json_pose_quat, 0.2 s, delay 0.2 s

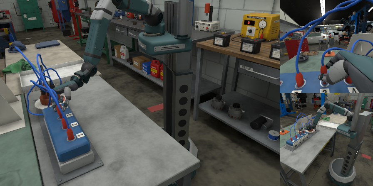R 610 466 969, 16 73 -67, 98 -5 18, 7, tips 18 31 125, 16 61 126, 6 45 63. Base. Camera 415 1296 1414, -17 -88 -45, -98 21 -5
{"arm": {"position": [0.610, 0.466, 0.969], "rotation": [0.215, -0.637, -0.654, -0.346], "gripper": 0.007, "thumb": [0.018, 0.031, 0.125], "index": [0.016, 0.061, 0.126], "middle": [0.006, 0.045, 0.063]}, "base": [0.000, 0.000, 0.000]}

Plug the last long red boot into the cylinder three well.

{"arm": {"position": [0.610, 0.466, 0.962], "rotation": [0.216, -0.638, -0.655, -0.342], "gripper": 0.000, "thumb": [0.017, 0.054, 0.118], "index": [0.020, 0.038, 0.118]}}
